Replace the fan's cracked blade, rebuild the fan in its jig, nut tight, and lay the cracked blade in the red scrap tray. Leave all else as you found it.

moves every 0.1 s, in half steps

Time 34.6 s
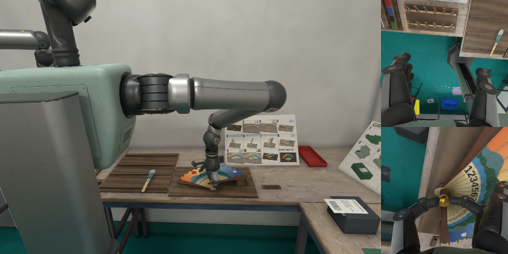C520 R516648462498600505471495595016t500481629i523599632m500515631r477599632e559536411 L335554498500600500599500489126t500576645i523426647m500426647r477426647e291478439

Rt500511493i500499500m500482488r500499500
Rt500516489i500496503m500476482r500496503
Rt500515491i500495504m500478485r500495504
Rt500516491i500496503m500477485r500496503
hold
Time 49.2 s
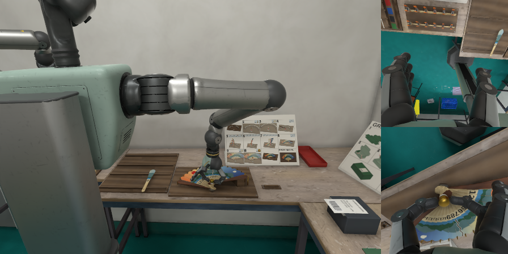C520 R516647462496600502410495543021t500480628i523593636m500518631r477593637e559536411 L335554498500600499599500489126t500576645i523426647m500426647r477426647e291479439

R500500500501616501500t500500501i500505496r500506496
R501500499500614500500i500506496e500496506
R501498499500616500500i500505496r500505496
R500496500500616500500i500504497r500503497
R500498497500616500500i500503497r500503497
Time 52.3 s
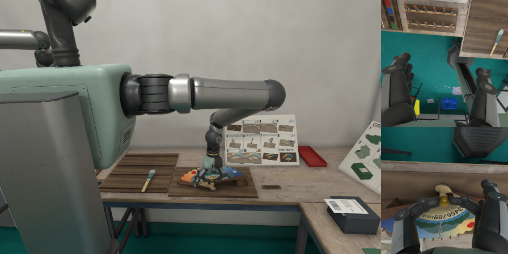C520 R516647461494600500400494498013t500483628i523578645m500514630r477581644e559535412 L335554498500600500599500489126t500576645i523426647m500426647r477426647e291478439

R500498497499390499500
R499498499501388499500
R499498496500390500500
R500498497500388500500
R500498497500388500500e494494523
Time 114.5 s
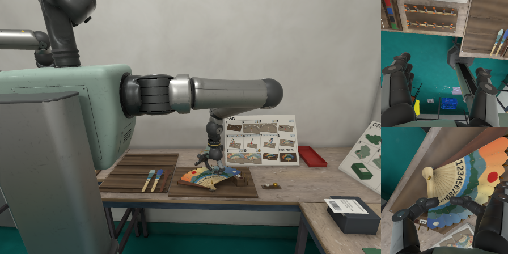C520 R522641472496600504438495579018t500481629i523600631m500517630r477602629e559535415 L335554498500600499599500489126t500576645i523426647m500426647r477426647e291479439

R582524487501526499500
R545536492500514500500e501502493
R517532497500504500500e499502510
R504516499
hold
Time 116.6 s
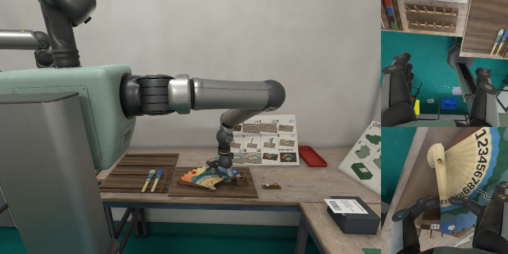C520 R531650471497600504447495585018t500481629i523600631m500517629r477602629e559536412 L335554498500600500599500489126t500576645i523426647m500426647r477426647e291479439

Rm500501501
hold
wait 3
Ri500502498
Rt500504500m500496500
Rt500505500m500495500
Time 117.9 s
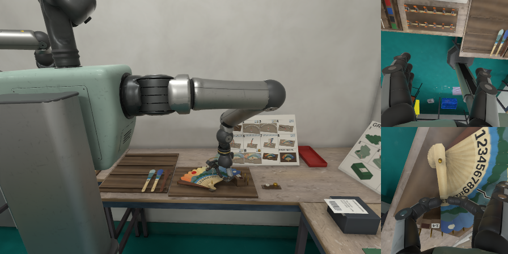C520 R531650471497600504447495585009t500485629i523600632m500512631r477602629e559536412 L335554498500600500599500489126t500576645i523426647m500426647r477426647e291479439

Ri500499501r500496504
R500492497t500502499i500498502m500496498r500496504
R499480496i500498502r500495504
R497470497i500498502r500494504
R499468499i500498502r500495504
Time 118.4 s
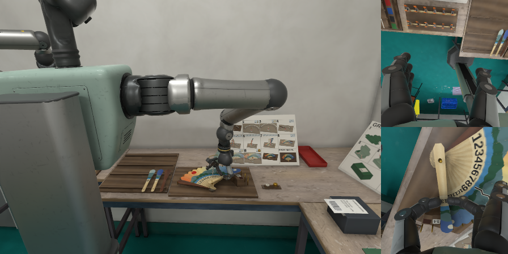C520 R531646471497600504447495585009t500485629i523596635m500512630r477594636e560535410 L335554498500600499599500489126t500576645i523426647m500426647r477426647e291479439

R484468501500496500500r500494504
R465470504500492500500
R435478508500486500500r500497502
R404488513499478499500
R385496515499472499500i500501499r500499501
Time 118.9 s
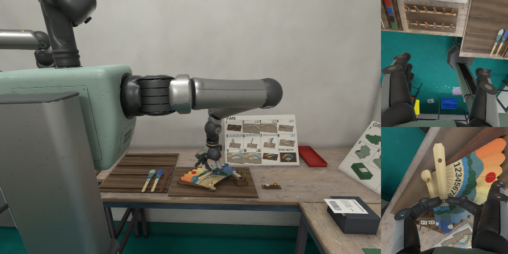C520 R514640473497600504436495577009t500485629i523594637m500512630r477590639e558535416 L336554498500600500599500489126t500576645i523426647m500426647r477426647e291479439

R381498516499470499500e470512595
R382500515499472499500e461510600
R384498513500472500500e453508600
R384498513500472500500
R381498513500470500500
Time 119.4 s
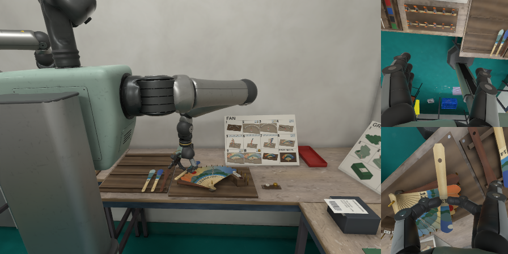C520 R483640477497600502418496557009t500485629i523592638m500512630r477589640e547538443 L335554498500600500599500489126t500576645i523426647m500426647r477426647e291479439

R381500513500470500500
R384500516500472500500
R382498515500472500500e402508588
R384498513500472500500e395502581
R385498515500472500500e389486575
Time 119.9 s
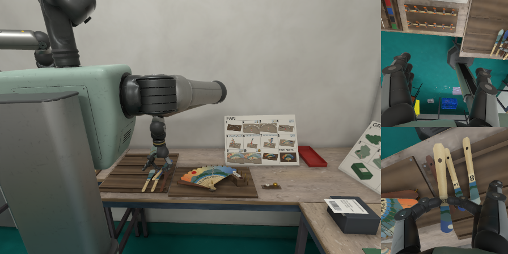C520 R451641481497600501406497533009t500485629i523592638m500512630r477589640e523541467 L335554498500600499599500489126t500576645i523426647m500426647r477426647e291479439

R382498515500472500500e383486567
R388502515501472499500e384496553
R394512512501474499500
R418532511501480501500
R455554505501488501500
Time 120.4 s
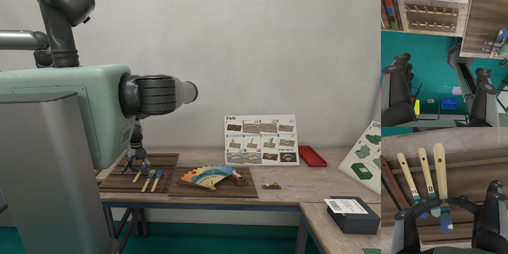C520 R424646485497600500401497511009t500485629i523592638m500512630r477589640e494542480 L335555498500600500599500489126t500576645i523426647m500426647r477426647e291479439

R484560501501494501500
R499556499
R501534499
R503514497
hold
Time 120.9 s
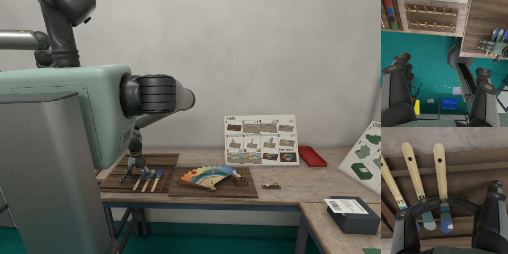C520 R423656485497600500400497509009t500485629i523592638m500512630r477589640e490549479 L335554498500600499599500489126t500576645i523426647m500426647r477426647e291479439

hold
hold
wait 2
R503498497
R504498496
hold
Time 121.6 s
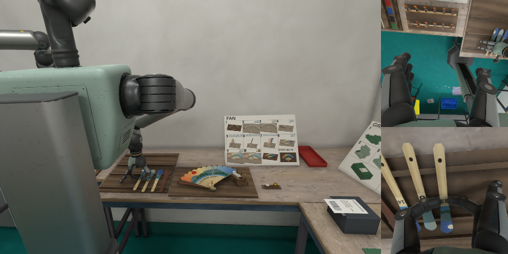C520 R423656485497600501401497510009t500485629i523592638m500512630r477589640e491549479 L335554498500600499599500489126t500576645i523426647m500426647r477426647e291479439

hold
hold
R501502499
R500506500
R499508499
R501508499
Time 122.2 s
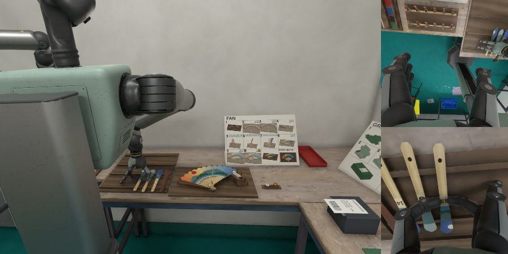C520 R423657485497600500401497510009t500485629i523592638m500512630r477589640e491550479 L335554498500600499599500489126t500576645i523426647m500426647r477426647e291479439

R501508499500500500500
R501498499
hold
hold
hold
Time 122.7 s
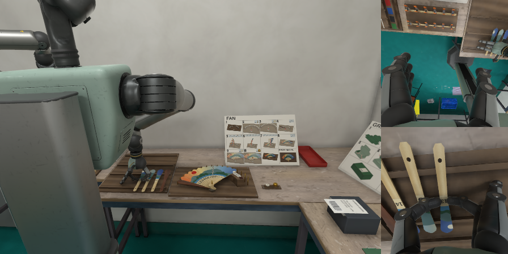C520 R423657485497600500401497510009t500485629i523592638m500512630r477589640e490551479 L335554498500600499599500489126t500576645i523426647m500426647r477426647e291479439

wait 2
Rm500497499r500501499
Rt500501500i500501499m500499500
Rt500499500i500501500m500500499r500500501
R503500497m500501500
Ri500501499
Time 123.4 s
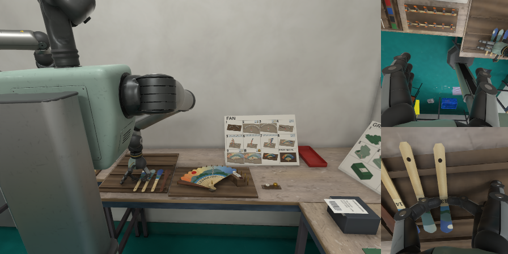C520 R423657485497600500401497510010t500484629i523591638m500512630r477589640e491551479 L335554498500600499599500489126t500576645i523426647m500426647r477426647e291479439

Rt500498500m500502500
Rt500497500m500503500
Rt500497500i500503498m500505500r500503498
Ri500507495r500508494
Ri500508493
Ri500507494r500508494
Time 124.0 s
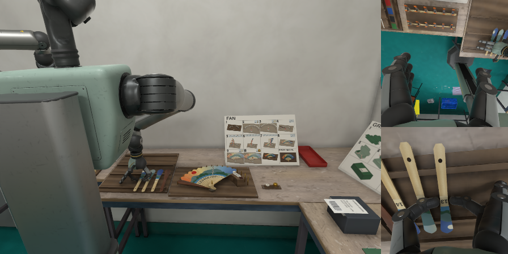C520 R423657485497600500401497510018t500481629i523597634m500517630r477594636e491551479 L335554498500600499599500489126t500576645i523426647m500426647r477426647e291479439

Rr500507494
Rr500506495
hold
Rr500504497
R501498499i500504496r500502498
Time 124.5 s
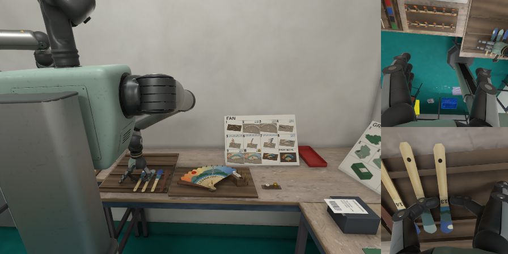C520 R423657485497600500401497510019t500481629i523598633m500517630r477602630e491551479 L335554498500600499599500489126t500576645i523426647m500426647r477426647e291479439

R501482499
R501460499
R506436497i500506494r500502498
R514420494500504500500r500503497
R548432492500510500500
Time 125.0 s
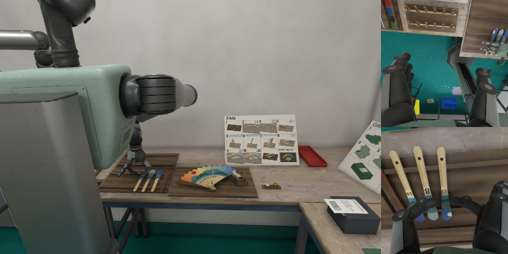C520 R424645485497600501401497510019t500481629i523599633m500517630r477601631e494544480 L335554498500600499599500489126t500576645i523426647m500426647r477426647e291479439

R589462488500518500500i500504496e586468479
R619486484499522501500
R626496483499524501500
R625500484499526501500
R619500484500524500500
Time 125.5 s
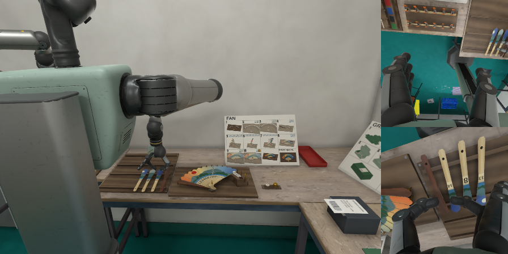C520 R453640482496600501405496530019t500481629i523598633m500517630r477601631e522539468 L335554498500600499599500489126t500576645i523426647m500426647r477426647e291479439

R619498484500524500500i500504496e597486424
R623498483500524500500e591484416
R623500483500524500500e583486410
R622500484500524500500e571490407
R623500485500524500500i500504496e564490403
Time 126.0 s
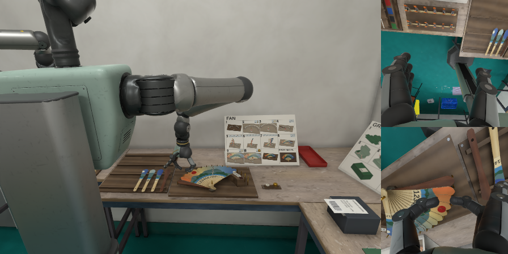C520 R486640478496600502414496551019t500481629i523598633m500517630r477601631e546536444 L335554498500600500599500489126t500576645i523426647m500426647r477426647e291479439

R622500484501524501500e555490401
R622498484501524501500e545486406
R619498484500524500500
R615504485500524500500i500504496
R608516487500522500500
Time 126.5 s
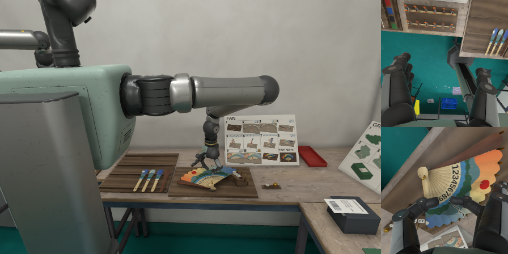C520 R516640475496600503426495567019t500481629i523598633m500517630r477601631e558533418 L335554498500600500599500489126t500576645i523426647m500426647r477426647e291479439

R576530489500516500500
R537540495501508499500
R511532497i500504496
R501514499
hold
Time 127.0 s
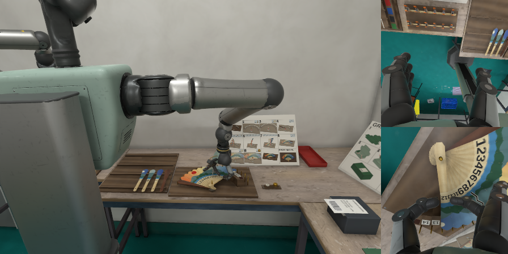C520 R530649473496600504433495574019t500481629i523597634m500517630r477601631e559535414 L335554498500600499599500489126t500576645i523426647m500426647r477426647e291479439

hold
Ri500504496
hold
R497498500
R496498501
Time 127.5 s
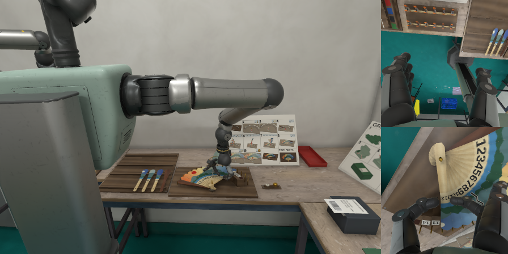C520 R529649473497600504433495574019t500481629i523597634m500517630r477601631e559535414 L335554498500600500599500489126t500576645i523426647m500426647r477426647e291479439

Ri500504497
hold
hold
Ri500504496
R499502496
R500506494i500504497
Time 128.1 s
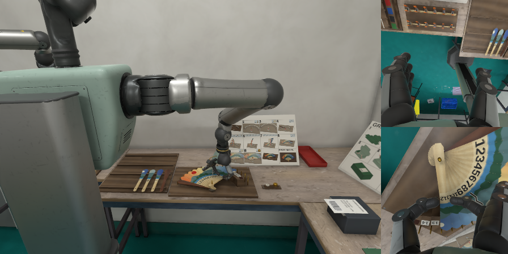C520 R529649473497600504433495574019t500481629i523599632m500517630r477601631e559535415 L335554498500600500599500489126t500576645i523426647m500426647r477426647e291479439

R499508496i500502498
R499508499i500503497
R499508499
R500508497
R500498497
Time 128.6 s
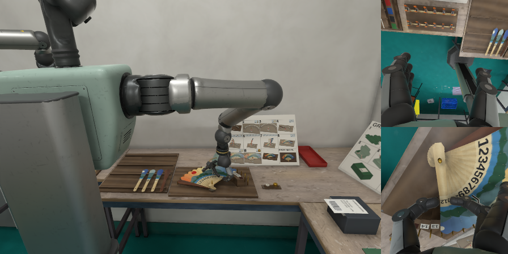C520 R529651473497600504433495574018t500481629i523602629m500517629r477601631e559536415 L335554498500600500599500489126t500576645i523426647m500426647r477426647e291479439

Rm500501502
hold
R499498499
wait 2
Rt500502500m500498500r500502498
Rt500505500m500495500
hold
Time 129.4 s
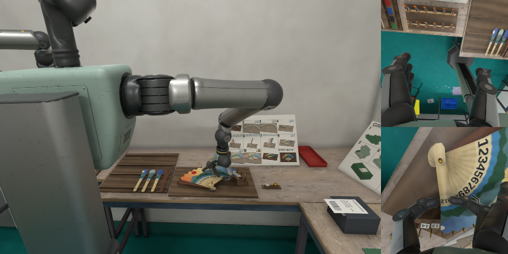C520 R529650473497600504433495574016t500482629i523602629m500516630r477600631e559535415 L335554498500600499599500489126t500576645i523426647m500426647r477426647e291479439

Rt500504500m500495500
Rt500503500m500495500
Rt500501500m500500501
Rt500500499i500498502m500498499r500502498
R500500497i500495505m500497498r500499501
R500496497t500502499i500494505m500495498r500497502
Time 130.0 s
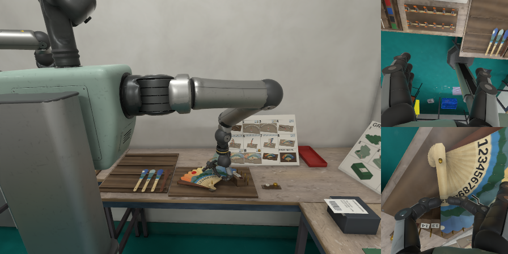C520 R529650473497600504433495574009t500485629i523601631m500512630r477599632e559535415 L335554498500600500599500489126t500576645i523426647m500426647r477426647e291479439

R500484497i500494505m500496498r500497502
R499472499i500495504r500498502
R499466499i500495503r500495504
R492466500i500497502
R472466503500496500500i500497502r500497502
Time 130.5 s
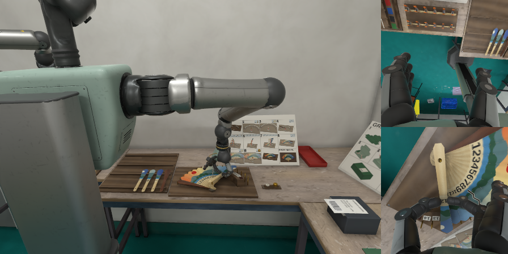C520 R529644473497600504433495574009t500485629i523592637m500512630r477593637e559534413 L335554498500600500599500489126t500576645i523426647m500426647r477426647e291479439

R445472504500490500500i500496502
R411484509499484499500
R384494513499480499500r500499501
R374498515499476499500e465510599
R374500512499476499500e457506604
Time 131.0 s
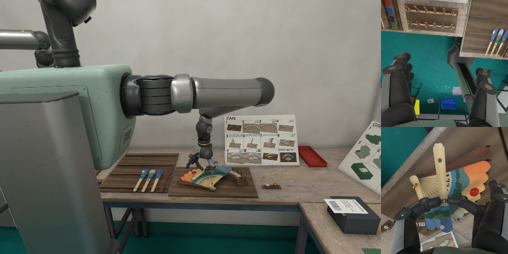C520 R505640476497600503422496563009t500485629i523588639m500512630r477592638e555535428 L335554498500600499599500489126t500576645i523426647m500426647r477426647e291479439

R374498512500476500500r500502499e445512604
R374498512500476500500e437512604
R377498512500478500500e423512604
R375498513500478500500
R378498513500478500500
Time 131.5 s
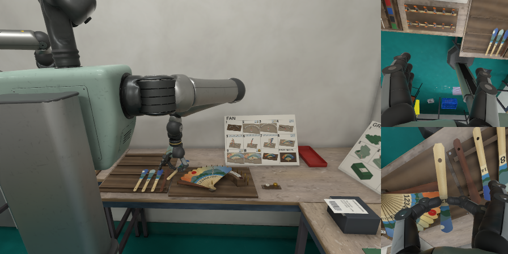C520 R471640480497600502411496545009t500485629i523588639m500512630r477592638e537538456 L335554498500600500599500489126t500576645i523426647m500426647r477426647e291479439

R378500513500478500500
R377500512500476500500e390508577
R375498513500476500500e385506568
R377496515500478500500e374486563
R380500512500478500500e371484551
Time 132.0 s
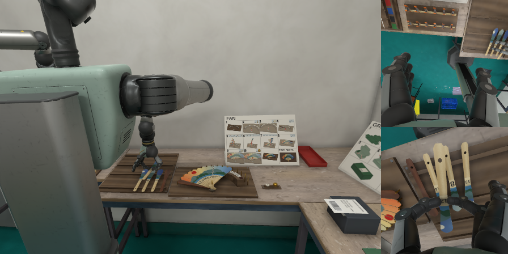C520 R437640484497600500403497525009t500485629i523588639m500512630r477592638e507539476 L335554498500600499599500489126t500576645i523426647m500426647r477426647e291479439

R381506513501478501500e378500536
R398518510500480500500e394516520
R429542505500486500500
R463560503501492501500
R489562500
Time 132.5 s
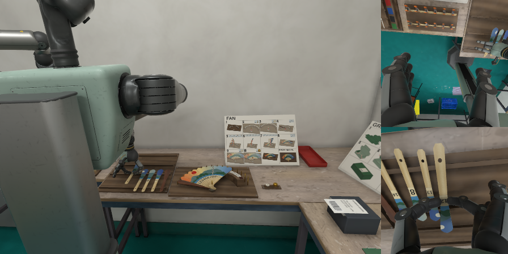C520 R413649486497600499401497510009t500485629i523588639m500512630r477592638e482544482 L335554498500600500599500489126t500576645i523426647m500426647r477426647e291479439

R500546500
R501524499
hold
hold
R503498497
